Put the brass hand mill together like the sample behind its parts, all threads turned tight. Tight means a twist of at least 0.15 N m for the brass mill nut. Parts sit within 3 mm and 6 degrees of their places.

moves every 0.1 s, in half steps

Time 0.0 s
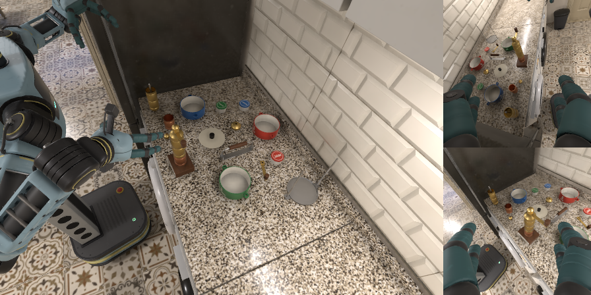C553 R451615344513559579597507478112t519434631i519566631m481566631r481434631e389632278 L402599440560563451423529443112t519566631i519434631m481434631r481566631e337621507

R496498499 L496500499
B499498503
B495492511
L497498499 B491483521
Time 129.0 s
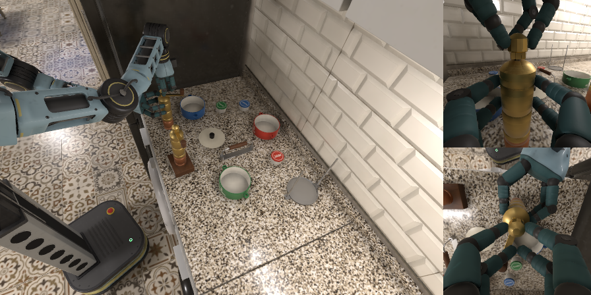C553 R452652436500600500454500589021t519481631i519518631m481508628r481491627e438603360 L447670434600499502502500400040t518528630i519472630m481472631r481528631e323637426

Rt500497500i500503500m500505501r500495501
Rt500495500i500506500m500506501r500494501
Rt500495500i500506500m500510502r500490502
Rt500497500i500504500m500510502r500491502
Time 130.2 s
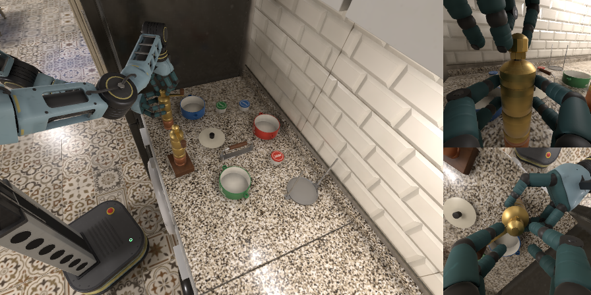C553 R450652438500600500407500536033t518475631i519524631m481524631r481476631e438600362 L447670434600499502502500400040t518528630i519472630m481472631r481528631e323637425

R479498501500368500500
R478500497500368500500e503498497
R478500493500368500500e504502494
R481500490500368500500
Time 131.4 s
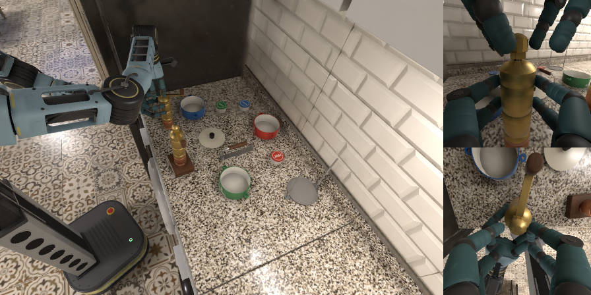C553 R444652431500600499548499412033t518475631i519524631m481524631r481476631e445597355 L447670434600499502502500400040t518528630i519472630m481472631r481528631e323637425

R509500484500390500500t500504499i500494498m500495499r500507498
R509500488500416500500t500501500i500499500m500500501r500501500
R506500494500450500500t500501500m500500501
Rm500501501
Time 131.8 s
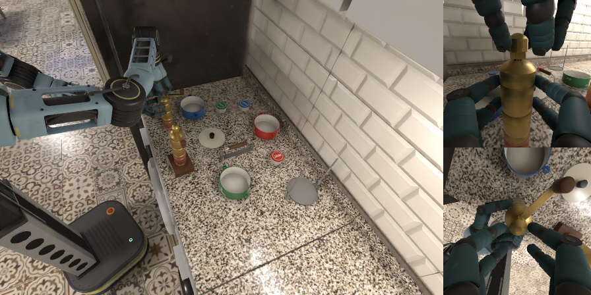C553 R445652430500600500583499444030t518477631i519523631m481523631r481478631e447596353 L447670434600499502502500400040t518528630i519472630m481472631r481528631e323637425

R499500498500494500500
hold
hold
R498498501500516500500i500499500m500498500r500501500
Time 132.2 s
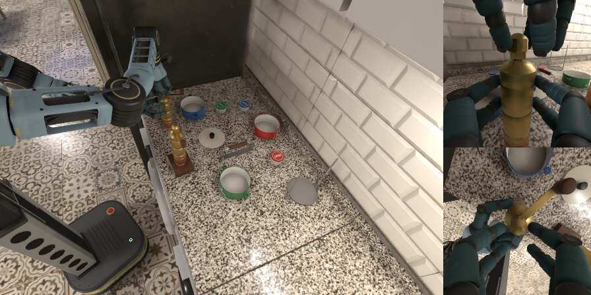C553 R445652429500600499583499445030t518477631i519523631m481523631r481477631e447596353 L447670434600499502502500400040t518528630i519472630m481472631r481528631e323637425

R499498503500530500500t500504499i500494498m500493498r500507498
R497500503501538502500t501500500i500499500m500499500r500501500
R496500501501534502500t500504499i500493498m500493498r500507498
R496500501502522499500t500512496i500482493m500482493r500517493
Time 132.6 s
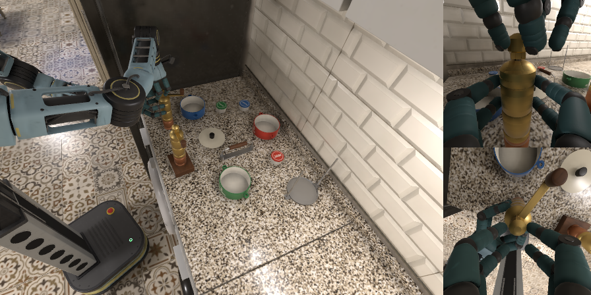C553 R445652430500600500570500429024t519480630i519520630m481518630r481482630e446597354 L447670434600499502502500400040t518528630i519472630m481472631r481528631e323637425

Rt500521491i500469484m500469484r500531484
Rt500524489i500464479m500467480r500533480
R498498501500504500500t500521490i500465480m500479487r500522487
R496498501500524500500i500465481r500520488
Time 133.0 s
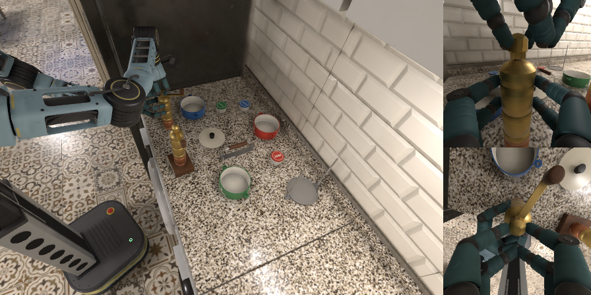C553 R445652430500600500567500426018t519484629i519517630m481505625r481495625e446597354 L447670434600499502502500400040t518528630i519472630m481472631r481528631e323637425

R494498506500548500500t500519492i500467483m500481490r500519490
R491498512500584500500i500469484m500482490r500517490
R491498516500612500500t500518493i500470485m500483491r500516491
R494498519501630502500t500517493i500471486m500485491r500515491
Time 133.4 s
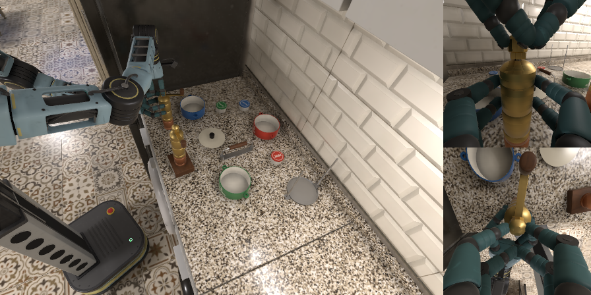C553 R444652433500600500521500402018t519484629i519517630m481505626r481495626e444598356 L447670434600499502502500400040t518528630i519472630m481472631r481528631e323637426

R499498520502634499500t500515494i500473487m500487492r500513493
R503500520502636499500t500514495i500475489m500488494r500512494
R507500519500636500500i500476489m500489494r500511495
R511500517500636500500t500513495i500477490m500490495r500510495e476506521
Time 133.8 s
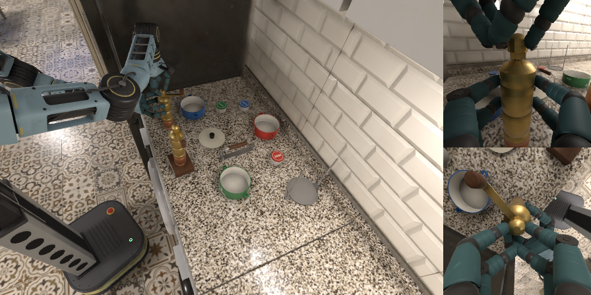C553 R444652436500600500442500419018t519483630i519517630m481505627r481494627e441598359 L447670434600499502502500400040t518528630i519472630m481472631r481528631e323637425

R516500514500636500500t500513495i500479490m500491495r500509495e478506521
R518500508500636500500t500512496i500479492m500492496r500508496e482506515
R519500506500636500500i500480492m500493496
R519500500500636500500i500481492r500507496
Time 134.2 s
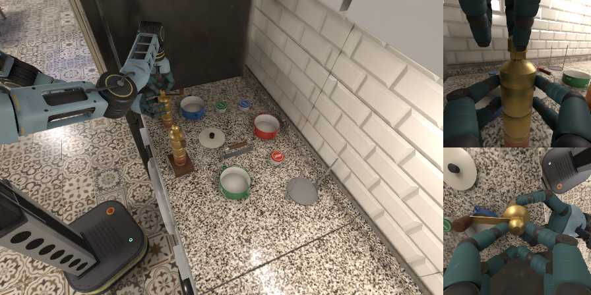C553 R448652438500600500401500489019t519482630i519517630m481506627r481494627e438599362 L447670434600499502502500400040t518528630i519472630m481472631r481528631e323637426

R520500497500638500500t500512496m500493497r500507497
R520500491500638500500i500482493m500494497r500506497
R517500488500634500500t500511496
R512500487500614500500i500483493
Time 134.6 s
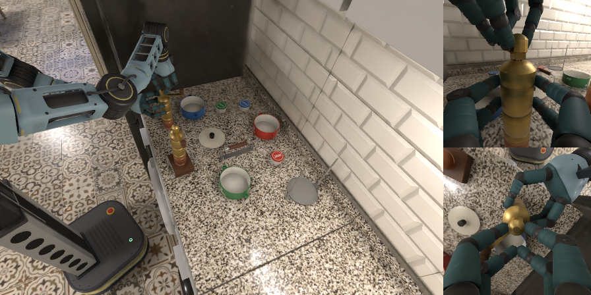C553 R451652437500600500424500565019t518482630i519517630m481506627r481494627e437600362 L447670434600499501501500400040t518528630i519472630m481472631r481528631e323637426

R509500488500586500500t500508497i500487495m500496498r500504498
R504500492500552500500t500503499i500496498m500499499r500501499
Rt500499500i500501500m500501500r500499500
Rt500497500i500503500m500503500r500497500
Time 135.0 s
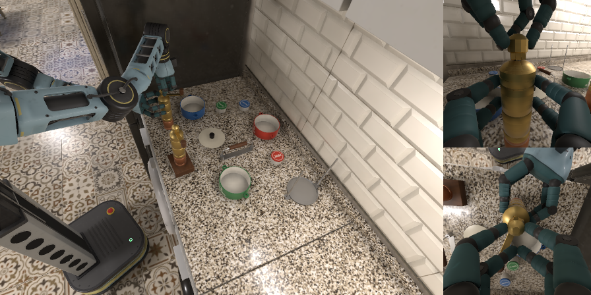C553 R452652436500600500448500585022t518480630i519518630m481507627r481493627e438602361 L447670434600499502501500400040t518528630i519472630m481472631r481528631e323637426

R499500498t500496500i500505500m500504500r500496500
Rr500496500
Ri500502500
Rt500501500i500501500m500508502r500492502
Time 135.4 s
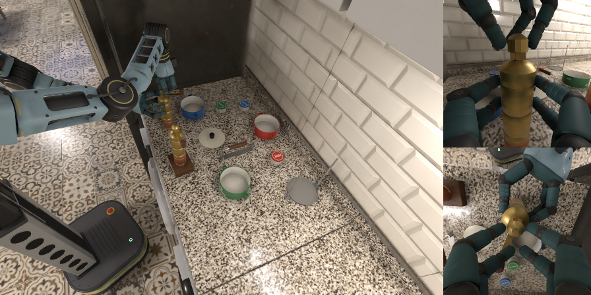C553 R452652436500600500448500585029t518477630i519522630m481511627r481489627e438602361 L447670434600499502502500400040t518528630i519472630m481472631r481528631e323637426

R499500498500496500500t500499500i500502500m500511503r500489503
R498500501500476500500m500511503r500489503
R496500506500450500500t500498501i500502501m500508503r500492503
R490500508500416500500m500505502r500495502
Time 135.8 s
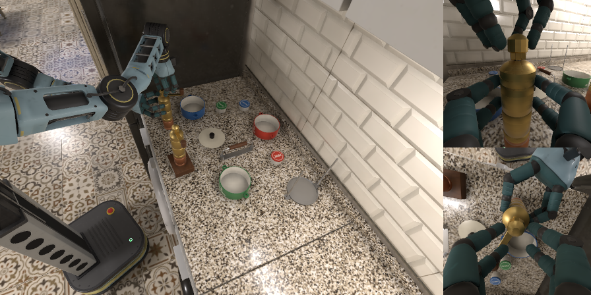C553 R451652437500600500433500574032t518476631i519524631m481522630r481478630e438601361 L447670434600499502502500400040t518528630i519472630m481472631r481528631e323637426

R484498510500388500500m500503501r500497501
R482498509500372500500i500501500e495492508
R479498506500366500500
R478500499500364500500m500501500
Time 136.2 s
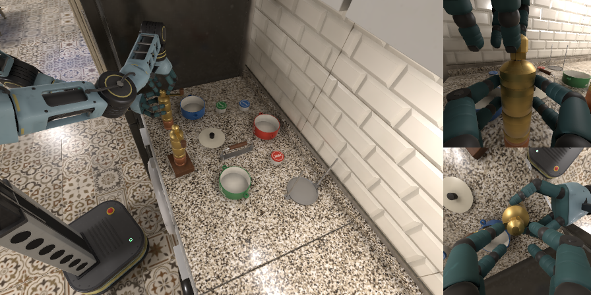C553 R448652438500600500400500506033t518475631i519525631m481524631r481476631e437600363 L447670434600499502502500400040t518528630i519472630m481472631r481528631e323637425

R477500496500362500500
R480500490500362500500
R483500487500364500500
R486500484500364500500
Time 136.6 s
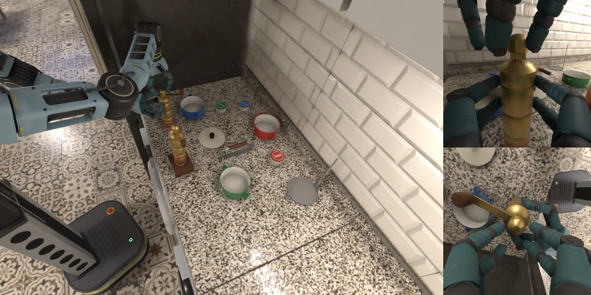C553 R445652437500600500429500430034t518475631i519525631m481524631r481476631e439599361 L447670434600499502502500400040t518528630i519472630m481472631r481528631e323637425

R489500481500364500500
R493500479500364500500
R496500478500364500500e518500479
R500500477500364500500
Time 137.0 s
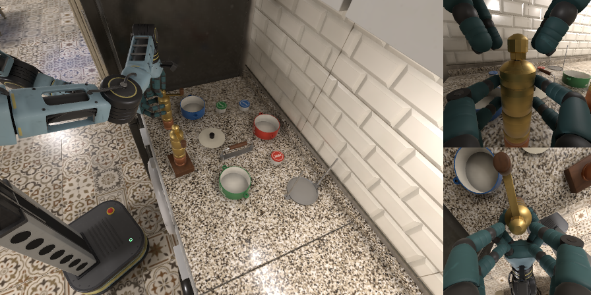C553 R443652433500600500505500400034t518475631i519525631m481524631r481476631e443598357 L447670434600499502502500400040t518528630i519472630m481472631r481528631e323637426

R504500477498364501500
R510500480498364501500
R512500481498364501500
R516498486500364500500
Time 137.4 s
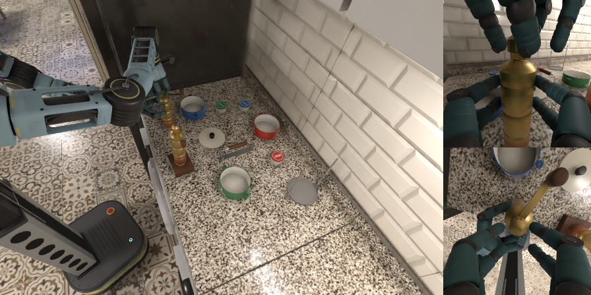C553 R445652430500600500577500436034t518475631i519525631m481524631r481476631e446597354 L447670434600499502502500400040t518528630i519472630m481472631r481528631e323637426

R519498487500368500500t500501500i500499500m500499500r500501500
R518500491500386500500t500505499i500494499m500494499r500506499
R513500495500412500500t500501500i500499500m500499500r500501500
R508500499500448500500i500499500
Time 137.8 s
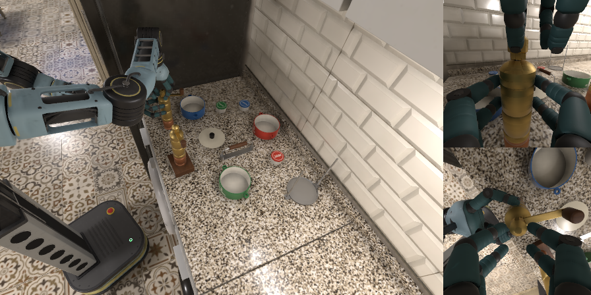C553 R448652429500600500600500497028t518478631i519522631m481522631r481479631e448594352 L447670434600499502502500400040t518528630i519472630m481472631r481528631e323637426

hold
Rm500501500
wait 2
R499500498t500503499i500497499m500496499r500504499
R499500498500502500500t500506498i500492498m500491498r500509498
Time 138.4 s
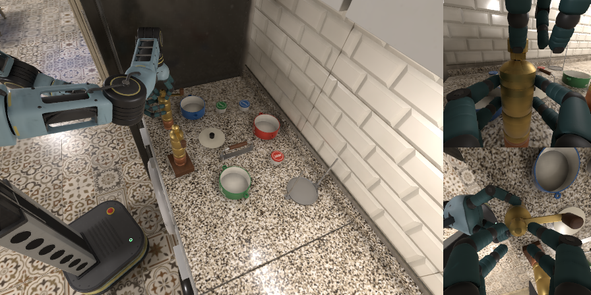C553 R448652429500600500600500502028t518478631i519522631m481522631r481479631e448594352 L447670434600499502502500400040t518528630i519472630m481472631r481528631e323637426

R501500497500496500500t500502499i500497499m500497499r500503499
R501500497500488500500t500499501i500501501m500501501r500498501
hold
Ri500502501m500503501r500497501
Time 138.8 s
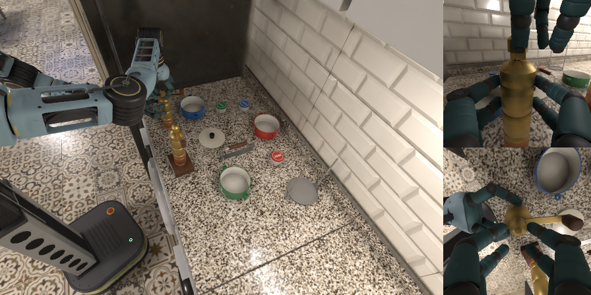C553 R448652429500600500600500507027t518478631i519522631m481520631r481479631e448594352 L447670434600499502502500400040t518528630i519472630m481472631r481528631e323638426

R499500498500498500500
Rt500506500i500495500m500495500r500505500
Rm500495500
Rt500506500i500497500m500495500r500505500
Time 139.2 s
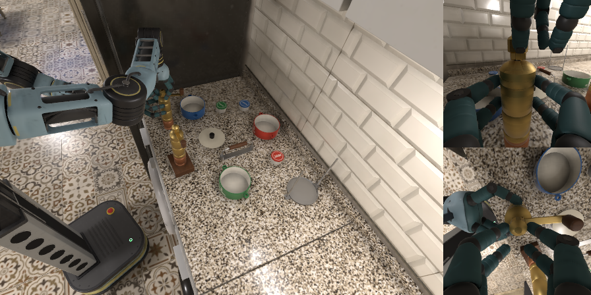C553 R448652429500600500600500508022t518483632i519520632m481517631r481483631e449594352 L447670434600499502502500400040t518528630i519472630m481472631r481528631e323638426

Rt500506500i500500499m500495500r500505500
Rt500501499m500495500r500505500
Rm500495500r500505500
Rm500495500r500505500
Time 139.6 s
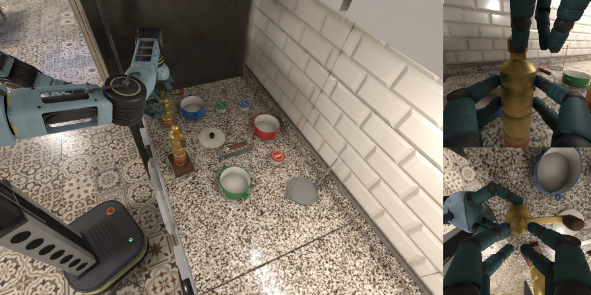C553 R448652429500600500600500508023t518483631i519522631m481512631r481488631e449594352 L447670434600499502502500400040t518528630i519472630m481472631r481528631e323637426

Ri500499500m500495500r500505500
Rm500495500r500505500
Rm500495500r500505500
Rm500499500r500501500
Rt500510496i500483494m500486492r500514492
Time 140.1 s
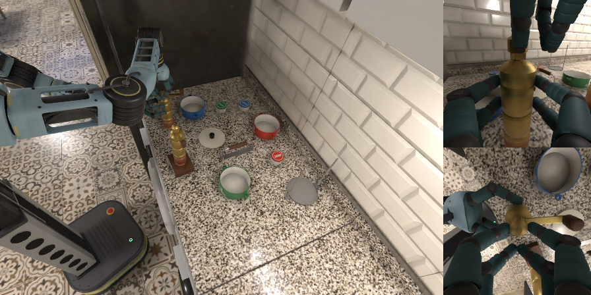C553 R448652429500600500600500508021t518484631i519521631m481506631r481493631e448594352 L447670434600499502502500400040t518528630i519472630m481472631r481528631e323637426

Rt500520491i500469486m500473482r500527482
Rt500526486i500461477m500466473r500535473
R499498498501502502500
R497498499501514502500m500467475
R496498499500528500500
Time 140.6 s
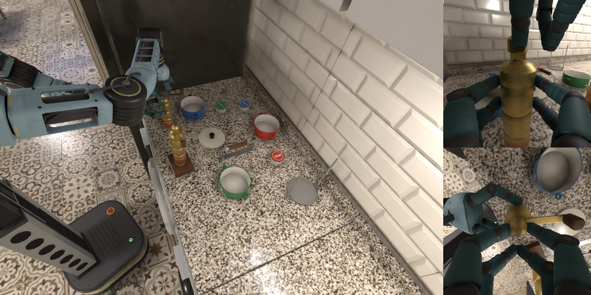C553 R448652429500600500600500503018t518485630i519519631m481505629r481495630e449594352 L447670434600499502502500400040t518528630i519472630m481472631r481528631e323638425

R494498500500538500500
R491498499500542500500
R491498499500542500500
R492498501500542500500
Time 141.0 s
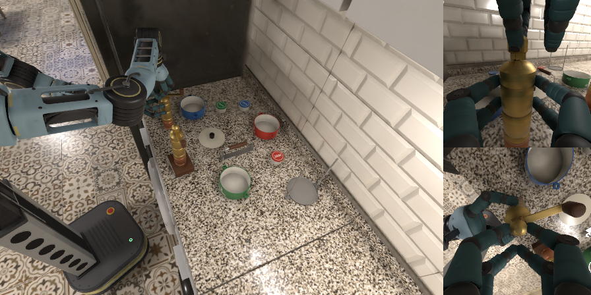C553 R447652429500600500598500478018t518485630i519519631m481505629r481495630e448595352 L447670433600499501501500400040t518528630i519472630m481472631r481528631e323638426

R492498501500542500500
R494498500500542500500e492512503
R494498500500542500500
R494498500503542501500
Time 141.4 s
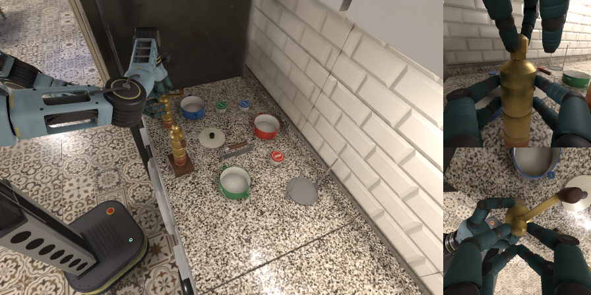C553 R446652429500600499589500454018t518485630i519519631m481505629r481495630e447596353 L447670433600499501501500400040t518528630i519472630m481472631r481528631e323637425

R494498502502542499500
R494498502500544500500
R492498503500544500500
R494498502500542500500
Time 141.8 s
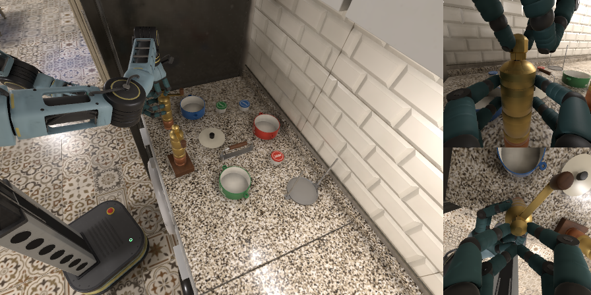C553 R445652430500600500573500432018t518485630i519519631m481505629r481495630e446597353 L447670433600499501501500400040t518528630i519472630m481472631r481528631e323637425

R494498502500542500500
R494498502500542500500
R495498504502542499500
R495498504502542499500
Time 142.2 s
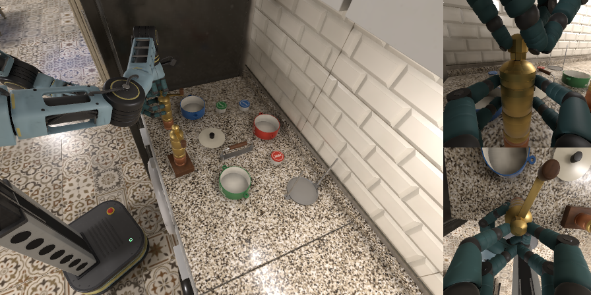C553 R444652431500600500553500415018t518485630i519519631m481505629r481495630e445597354 L447670433600499501501500400040t518528630i519472630m481472631r481528631e323637425

R495498504500542500500
R495498504501542502500
R495498504500542500500
R495498504500542500500
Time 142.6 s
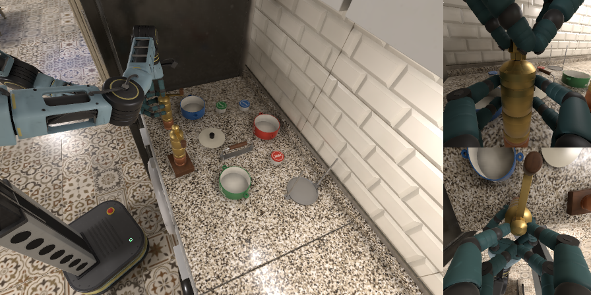C553 R444652432500600500530500405018t518485630i519519631m481505629r481495630e445598355 L447670433600499501501500400040t518528630i519472630m481472631r481528631e323637425

R496498506500542500500
R498498505500542500500
R498498505502544499500
R498498505502544499500
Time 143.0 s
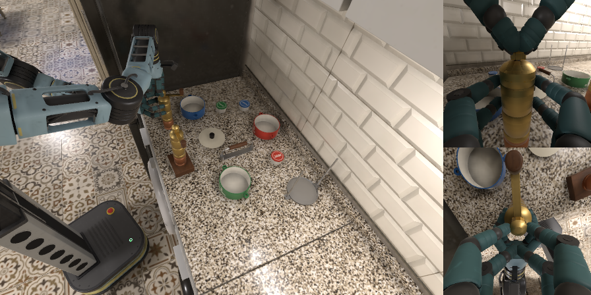C553 R443652433500600500504500400018t518485630i519519631m481505629r481495630e443598357 L447670433600499501501500400040t518528630i519472630m481472631r481528631e323637425

R498498505500542500500
R498498505500540500500
R499498503500532500500t501524488
R498498501500524500500
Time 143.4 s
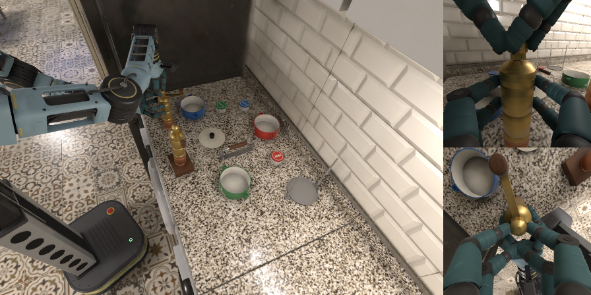C553 R443652434500600500481500402018t518485630i519519630m481505629r481495630e442598358 L447670433600499501501500400040t518528630i519472630m481472631r481528631e323637426

R498498501500518500500
R499500498500498500500 L499500498500500500500
hold
Lt500476493r499461481
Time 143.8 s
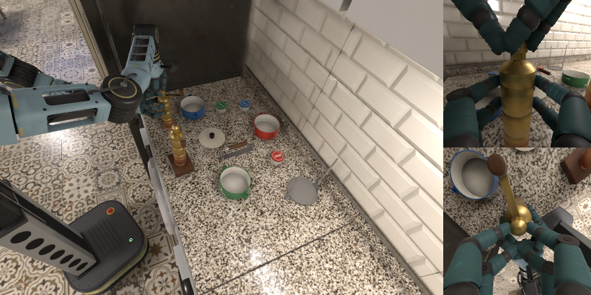C553 R444652434500600500481500402018t518485630i519519630m481505629r481495630e442598358 L447670433600499501501500400040t518528630i519472630m481472631r481528631e323637426

hold
hold
R497498499500512500500
R498498501500524500500
R499500503500532500500
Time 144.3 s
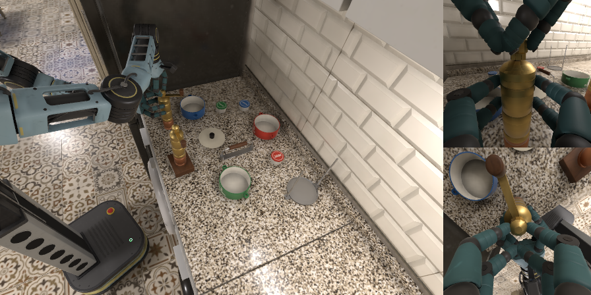C553 R444652435500600500475500403018t518485630i519519631m481505629r481495630e442598358 L447670433600499501501500400040t518529630i519472630m481472631r481528631e323637426

R499500504500532500500
R499498503500524500500
hold
L499500498
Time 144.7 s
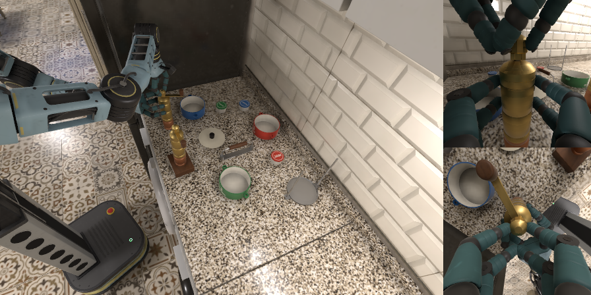C553 R444652435500600499461499408018t518485630i519519631m481505629r481495630e441598359 L447670433600499501501500400040t518528630i519472630m481472631r481528631e323637426

hold
hold
R499500498502508499500
R500500500502516499500
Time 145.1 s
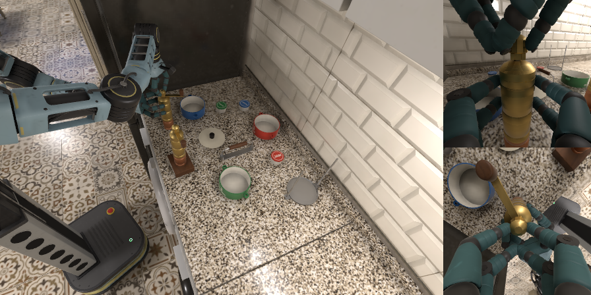C553 R444652435500600500459500409018t518485630i519519631m481505629r481495630e441598359 L447670433600499501501500400040t518528630i519472630m481472631r481528631e323637426

R500498500500522500500
R500498500500524500500
hold
hold
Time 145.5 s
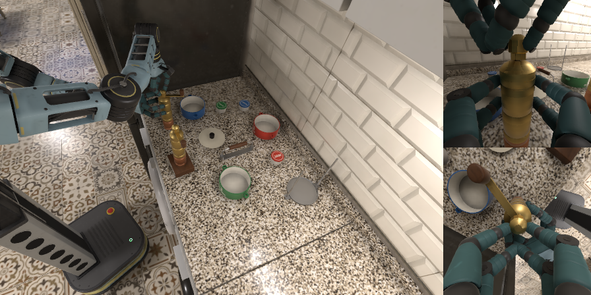C553 R444652436500600500449500414017t518485630i519518630m481505629r481495630e441599359 L447670433600499501501500400040t518529631i519472630m481472631r481529631e323637426

hold
hold
R501498497500508500500
R502498499500516500500
R502500499500522500500
